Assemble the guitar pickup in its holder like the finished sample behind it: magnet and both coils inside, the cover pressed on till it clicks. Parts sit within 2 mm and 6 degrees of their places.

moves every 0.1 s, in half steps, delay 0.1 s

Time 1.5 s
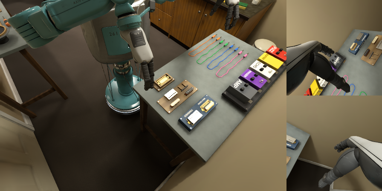C558 R498588326500600500537500407096t515488623i521606624m504606625e419562346 L584589405500600500463500593096t515512623i521394624m504394625e590586483

hold
B501496500
B502487500
B505474500
B507461500
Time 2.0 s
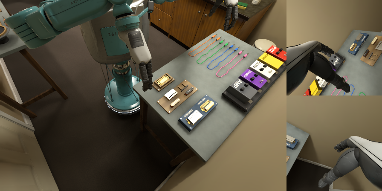C558 R496588325500600500537500407096t515488623i521606624m504606625e417562345 L582589404500600500463500593096t515512623i521394624m504394625e588586482

B509450500
B510443500
B511440500
B511440499
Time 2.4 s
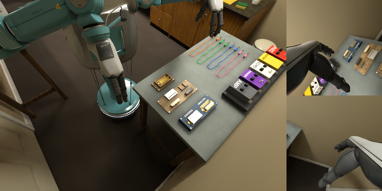C558 R473588310500600500537500407096t515488623i521606624m504606625e394562330 L559589390500600500463500593096t515512623i521394624m504394625e565586467

B510442499
B509447500
B508455500
B506465500
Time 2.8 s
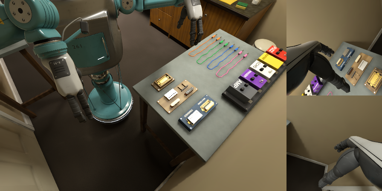C558 R452588297500600500537500407096t515488623i521606624m504606625e373562318 L538588377500600500463500593096t515512623i521394624m504394625e545586454

B504478500
B502491500
hold
hold
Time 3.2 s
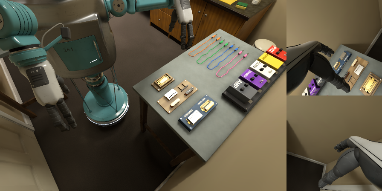C558 R446588294500600500537500407096t515488623i521606624m504606625e367562314 L533589373500600500463500593096t515512623i521394624m504394625e539585451

hold
hold
hold
hold
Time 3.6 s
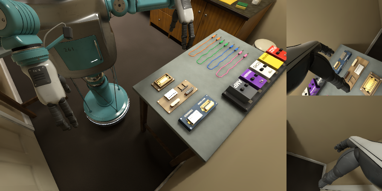C558 R447588295500600500537500407096t515488623i521606624m504606625e368562314 L534589374500600500463500593096t515512623i521394624m504394625e540586451

hold
Li499500500m500505500
Li497500500m500529496
Li495500500m501554477
Li495500500m502553460
Lm502533455
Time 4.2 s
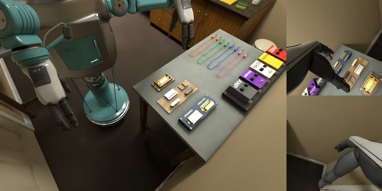C558 R447588295500600500537500407096t515488623i521606624m504606625e368562314 L533589374500600500463500593088t515512623i518395624m505423620e540586451

Lm501512470
hold
hold
hold
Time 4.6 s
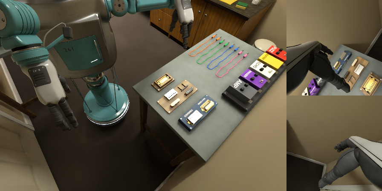C558 R447588294500600500537500407096t515488623i521606624m504606625e368562314 L533589374500600500463500593072t515512623i515395624m506457576e540586451

Lm500500499
L500502500500502500500t500498501i500508502
L502524500500512500500t500493502i500513502
L506550500500524500500t500488501i500515501
L516582496500538500500t500488501i500505500e487616474
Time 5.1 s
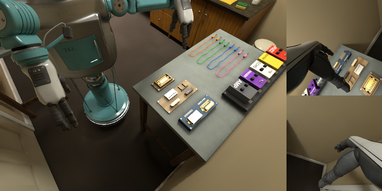C558 R447588295500600500537500407096t515488623i521606624m504606625e368562314 L534592374500600500469500595063t515509624i515405626m506457574e540595448

L528604493500548500500t500490500i500503500e476610495
L540620495500552500500t500501500i500504500e466600505
L550626493500554500500t500486501i501522499m500500498
L558626491500554498500t500499500i500501500m500499500
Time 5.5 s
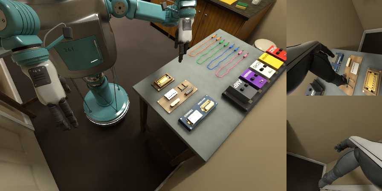C558 R447588295500600500537500407096t515488623i521606624m504606625e368562314 L540614372499600500502500600050t515499625i515412626m506457574e533616448

L562626491500554498500
L564626491500554498500t500503499m500500501
L560624491500554498500t500501499
L548606491500554496500
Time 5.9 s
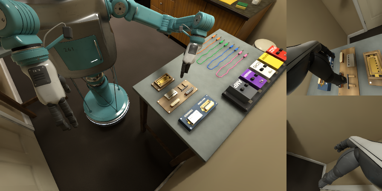C558 R447588295500600500537500407096t515488623i521606624m504606625e368562314 L553641370499600500540500592047t515495625i515412626m506456574e532621444

L534586493500554496500
L522564498500546498500
L512546500500536498500
L504526500500522498500
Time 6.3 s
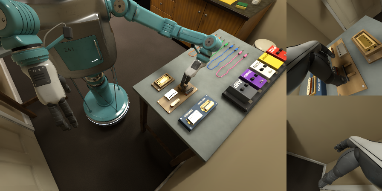C558 R447588294500600500537500407096t515488623i521606624m504606625e368562314 L559658369499600500569500572047t515495624i515411626m506456574e533621435

hold
hold
hold
hold
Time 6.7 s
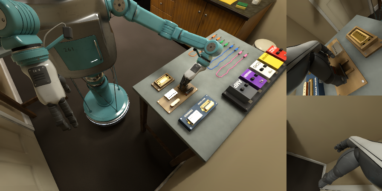C558 R447588294500600500537500407096t515488623i521606624m504606625e368562314 L560660369500600500574500567047t515495624i515411626m506456574e533621434

hold
L502500500
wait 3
L498506502488500490500
L496510504473500477500
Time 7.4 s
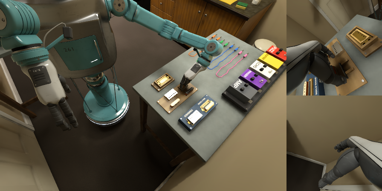C558 R447588294500600500537500407096t515488623i521606624m504606625e368562314 L560660369501600499574500567047t515495624i515411626m506456574e533621436

L494514506461500465500e460542579
L494518506453500459500
L494520508451500455500
L494518510451500455500
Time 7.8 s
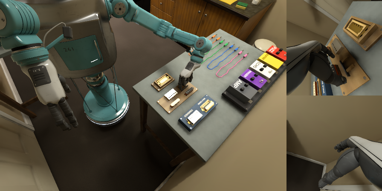C558 R447588295500600500537500407096t515488623i521606624m504606625e368562314 L560662369522594475574500567047t515495624i515411626m506456574e526629448

L496514508459500461500
L498514506467498471500
L498520502482500484500
L498528500494500494500
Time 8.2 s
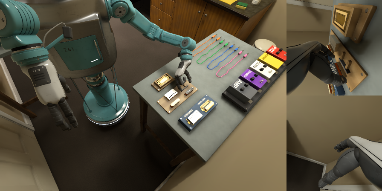C558 R447588295500600500537500407096t515488623i521606624m504606625e368562314 L560665370546573450574500568047t515495624i515411626m506456574e510640458

L500526498
L498520500
L498510500
L500504500
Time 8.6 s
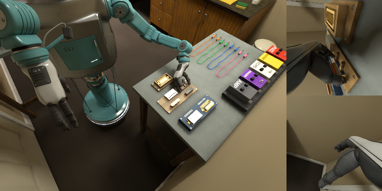C558 R447588294500600500537500407096t515488623i521606624m504606625e368562314 L560670370548571448573500568047t515495624i515411626m506456574e506643458

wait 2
Lt500495500i500505500
Li500510500
Lt500495500i500505500
Lt500496500i500504500
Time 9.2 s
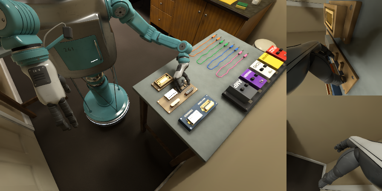C558 R447588295500600500537500407096t515488623i521606624m504606625e368562314 L560670370548571448574500568042t515492624i515415626m506456574e507643458

Lt500496500i500503500
Lt500499500i500501500
Lt501496500i501505500m500500499
Lt501493500i501508499m500500497
L500496500
L500490500t501492499i501509499m500500497
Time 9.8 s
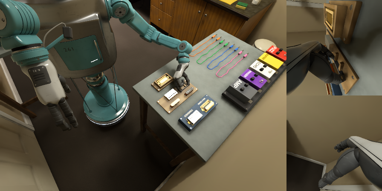C558 R447588294500600500537500407096t515488623i521606624m504606625e368562314 L560670370548571448573500568037t515490624i515419625m506456572e507642458

L500480500t500491500m500500497
L500472500m500500497
L496468500506500506500m500500497
L490466502518500518500
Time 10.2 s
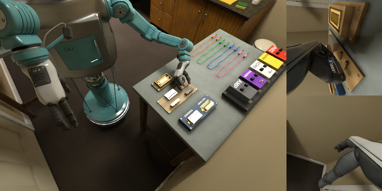C558 R447588295500600500537500407096t515488623i521606624m504606625e368562314 L560665370548571448573500568037t515490625i516419625m506456569e508642459

L478468504531502529500m500500497
L464472509543502539500
L454480513551502545500m500500497
L448486515553502547500
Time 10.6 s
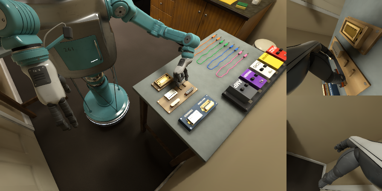C558 R447588295500600500537500407096t515488623i521606624m504606625e368562314 L552660373525593473574499567037t515490625i516419625m506456565e522630456

L448492515551502549500t501491499m500499498
L448498513551502549500
L450502513553502547500
L450506513553502545500
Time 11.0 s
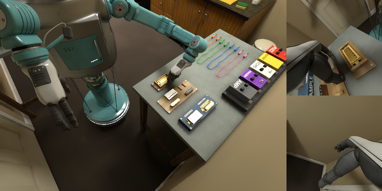C558 R447588295500600500537500407096t515488623i521606624m504606625e368562314 L541659376495600505575500566037t515490624i516419625m506455564e529623449

L456512511553502545500e521486438
L466518507553502547500e518486430
L480518502549502543500e512488424
L488518498539502535500e502498428
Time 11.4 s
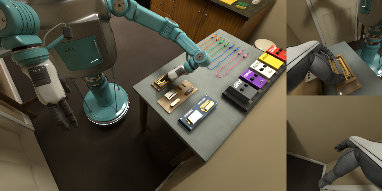C558 R447588294500600500537500407096t515488623i521606624m504606625e368562314 L531661380462581545576500565038t515490624i516419625m506455563e534619432

L494514500526500521500e499500448
L498508500512500510500e499500474
hold
hold
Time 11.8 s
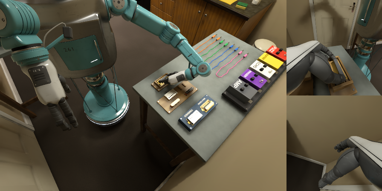C558 R447588295500600500537500407096t515488623i521606624m504606625e368562314 L530663380454570554576500565038t515490624i516419625m506455563e534619425

L500500500500500498500
hold
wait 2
L500502498
L500504496
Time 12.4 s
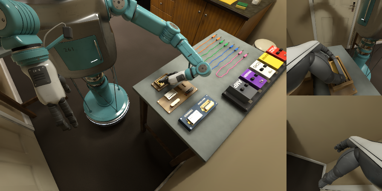C558 R447588294500600500537500407096t515488623i521606624m504606625e368562314 L530663380455571554576500565038t515490624i516419625m506455563e534619425

L500508496e502494496
L500510498e504492498
L502508500500498500500e504492498
L502506500e502494500
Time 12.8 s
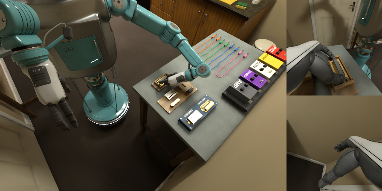C558 R447588294500600500537500407096t515488623i521606624m504606625e368562314 L530665380454571554576500565038t515490624i516419625m506455563e535618424

hold
hold
hold
L498500500
hold
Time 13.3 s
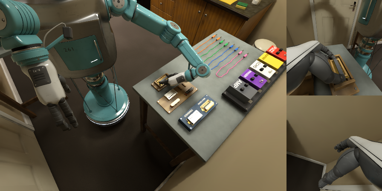C558 R447588295500600500537500407096t515488623i521606624m504606625e368562314 L530665380454571554576500565038t515490624i516419625m506455563e535618424

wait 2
Lt500496500i500504500
Lt499500500i500501500
Lt500501500i500499500
Lt500502500i500498500
Lt500502500i500498500
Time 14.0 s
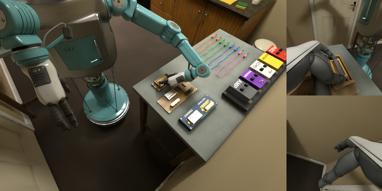C558 R447588294500600500537500407096t515488623i521606624m504606625e368562314 L530665380454571554576500565040t515491624i516418625m506455563e535618424

Lt500503500i500497500
Lt500504500i500497500
Lt500504500
Lt500504500
Lt500505500i500497500
L500496500
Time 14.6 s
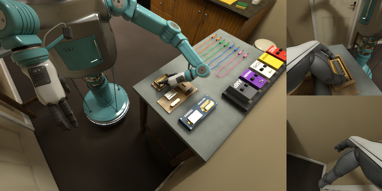C558 R447588294500600500537500407096t515488623i521606624m504606625e368562314 L530665380454571554576500565042t516493625i516416625m506455563e535618424

L500486500
L512480490t499505499i500497500
L531482467t500502499i500499500m500500501e501484444
L535488463t500497500m500501505
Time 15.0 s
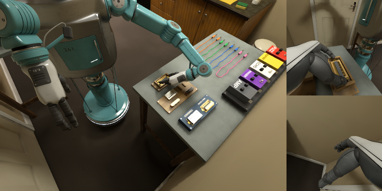C558 R447588295500600500537500407096t515488623i521606624m504606625e368562314 L533662377454571554576500565049t515498624i516413625m506455564e535616420

L520492478m500502507
Lm500501507
Lt500498500m500500506
hold
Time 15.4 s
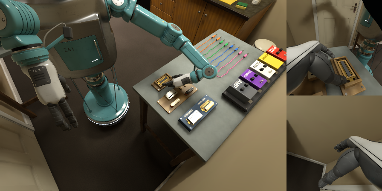C558 R447588295500600500537500407096t515488623i521606624m504606625e368562314 L535661374454571554576500565044t515494624i516413625m506457572e535615415

L502498498500500498500t500503500i500497500
L512486496492500492500t500505500i500495500m500500501
L524472493482500484500
L546470485469500475500
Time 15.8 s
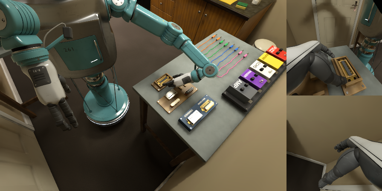C558 R447588294500600500537500407096t515488623i521606624m504606625e368562314 L537659373457574551576499565049t515497624i516409625m506457574e535614416

L567474477463500469500
L583480470461500467500
L585488468461502467500
L573494472461502467500
